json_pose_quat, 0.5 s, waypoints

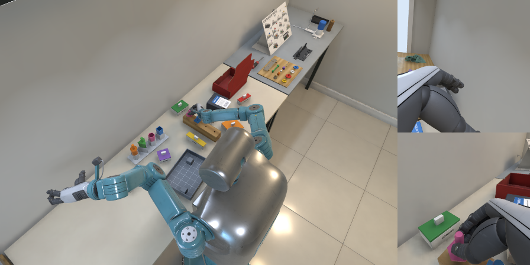R 603 -453 101, 66 21 -72, 31 -95 0, 8, tips 15 35 124, 21 58 125, 4 58 125. L 478 379 543, 84 -14 -53, -17 -99 0, 96, tips 15 12 123, 21 -106 124, 4 -106 125. Base. Camera -112 453 1381, 35 -50 -79, -79 -61 3
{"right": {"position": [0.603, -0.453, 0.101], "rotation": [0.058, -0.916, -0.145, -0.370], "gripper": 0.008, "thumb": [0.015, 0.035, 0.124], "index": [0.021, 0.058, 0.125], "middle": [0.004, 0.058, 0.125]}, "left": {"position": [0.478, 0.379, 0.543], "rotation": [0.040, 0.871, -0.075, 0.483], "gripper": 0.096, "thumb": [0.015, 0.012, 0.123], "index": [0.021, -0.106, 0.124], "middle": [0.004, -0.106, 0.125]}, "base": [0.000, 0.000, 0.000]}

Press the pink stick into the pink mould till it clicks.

{"right": {"position": [0.612, -0.416, 0.191], "rotation": [0.068, -0.911, -0.171, -0.369], "gripper": 0.000, "thumb": [0.016, 0.048, 0.120], "index": [0.020, 0.050, 0.123], "middle": [0.004, 0.053, 0.123]}, "left": {"position": [0.477, 0.379, 0.544]}}
